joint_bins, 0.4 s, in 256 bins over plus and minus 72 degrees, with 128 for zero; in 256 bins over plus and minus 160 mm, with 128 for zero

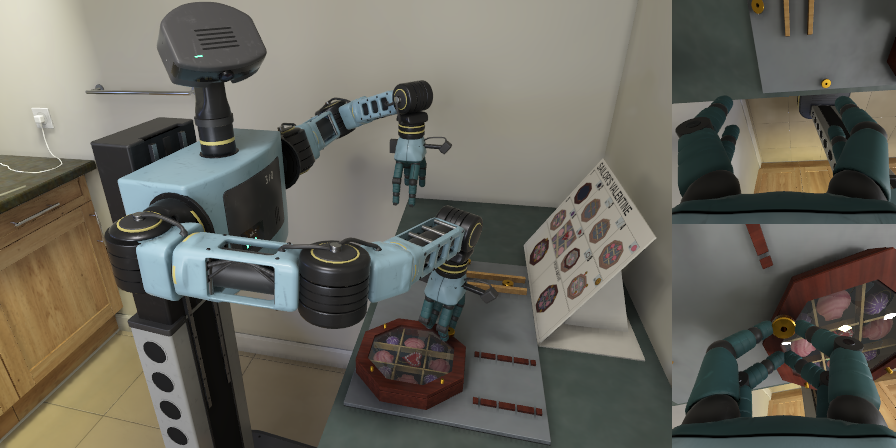R joints 87 0 -97 71 -85 83 -6, 449 76 63, -9 2 -100, -23 -97 0, 18, tips 18 -17 131, 19 17 131, -19 6 127, -19 -5 127. L joints 108 94 -85 130 -76 108 -52, 322 360 224, 0 0 -100, 0 -100 0, 106, tips 19 61 131, 19 -61 131, -19 -61 131, -19 61 131. Torso joints 691. Base. Camera 544 -682 662, -33 83 -44, 94 35 -4

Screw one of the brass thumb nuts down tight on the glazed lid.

129 128 127 128 126 121 213 8 128 128 128 128 128 128 128 128 128 128 128 128 128 128 128 128 128 128 128 242 128 128 128 128 128 128 128 128 128 128 128 128 128 128 128 128
